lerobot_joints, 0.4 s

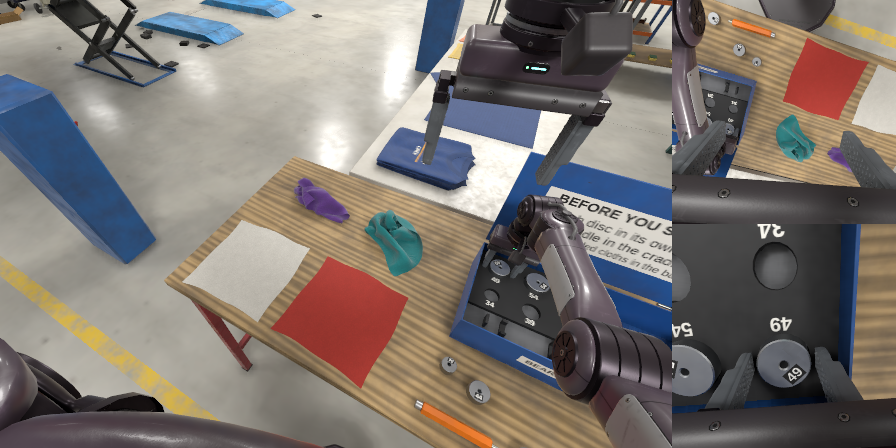R joints 53 4 0 25 -10 -78 18, 675 -252 85, 0 0 -100, 20 98 0, 58. L joints 165 -8 -140 88 -13 75 -152, 441 -54 550, 0 0 -100, 0 100 0, 110. Torso joints 911. Base. Head 17 49. Camera 132 21 759, 63 20 -75, 30 -96 0
{"right_j1.pos": 53.1, "right_j2.pos": 3.5, "right_j3.pos": 0.1, "right_j4.pos": 25.5, "right_j5.pos": -9.9, "right_j6.pos": -78.2, "right_j7.pos": 18.5, "right_grip.pos": 53, "left_j1.pos": 165.3, "left_j2.pos": -8.5, "left_j3.pos": -139.8, "left_j4.pos": 87.9, "left_j5.pos": -12.9, "left_j6.pos": 75.0, "left_j7.pos": -151.6, "left_grip.pos": 100, "t1.pos": 910.5, "forward.pos": 0.0, "left.pos": 0.0, "turn_left.pos": 0.0, "pan.pos": 17.2, "tilt.pos": 48.7}

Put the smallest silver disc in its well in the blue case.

{"right_j1.pos": 48.8, "right_j2.pos": 3.3, "right_j3.pos": 1.3, "right_j4.pos": 36.3, "right_j5.pos": -11.7, "right_j6.pos": -84.5, "right_j7.pos": 20.0, "right_grip.pos": 47, "left_j1.pos": 165.3, "left_j2.pos": -8.4, "left_j3.pos": -139.7, "left_j4.pos": 88.0, "left_j5.pos": -12.9, "left_j6.pos": 75.0, "left_j7.pos": -151.5, "left_grip.pos": 100, "t1.pos": 910.4, "forward.pos": 0.0, "left.pos": 0.0, "turn_left.pos": 0.0, "pan.pos": 17.2, "tilt.pos": 48.7}
